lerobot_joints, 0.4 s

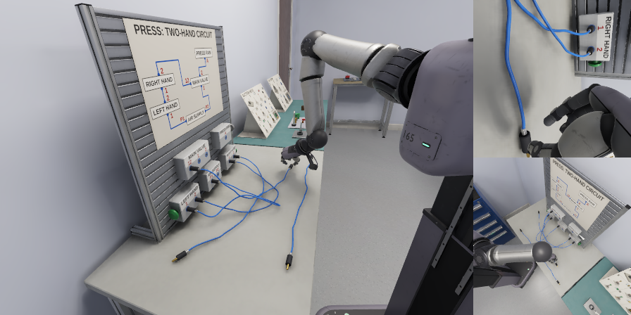R joints 129 53 -25 131 4 67 -56, 269 -431 40, -18 -54 -83, 95 -32 0, 13, tips 13 21 104, 13 57 105, 5 37 62, -8 34 55. Torso joints 824. Base. Camera 437 380 479, 6 -90 -44, -100 -3 -8
{"j1.pos": 128.7, "j2.pos": 52.6, "j3.pos": -24.7, "j4.pos": 130.8, "j5.pos": 4.5, "j6.pos": 67.4, "j7.pos": -56.3, "grip.pos": 16, "thumb_x.pos": 12.6, "thumb_y.pos": 21.4, "thumb_z.pos": 104.2, "index_x.pos": 12.7, "index_y.pos": 57.1, "index_z.pos": 105.4, "middle_x.pos": 5.5, "middle_y.pos": 36.7, "middle_z.pos": 61.9, "ring_x.pos": -8.4, "ring_y.pos": 34.2, "ring_z.pos": 55.3, "t1.pos": 824.2, "forward.pos": 0.0, "left.pos": 0.0, "turn_left.pos": 0.0}

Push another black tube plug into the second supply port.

{"j1.pos": 122.8, "j2.pos": 56.8, "j3.pos": -18.7, "j4.pos": 123.6, "j5.pos": 11.8, "j6.pos": 66.2, "j7.pos": -56.4, "grip.pos": 16, "thumb_x.pos": 12.6, "thumb_y.pos": 21.5, "thumb_z.pos": 104.2, "index_x.pos": 12.1, "index_y.pos": 57.1, "index_z.pos": 105.0, "middle_x.pos": 5.4, "middle_y.pos": 37.1, "middle_z.pos": 61.7, "ring_x.pos": -8.4, "ring_y.pos": 34.7, "ring_z.pos": 55.1, "t1.pos": 824.2, "forward.pos": 0.0, "left.pos": -0.1, "turn_left.pos": 0.0}
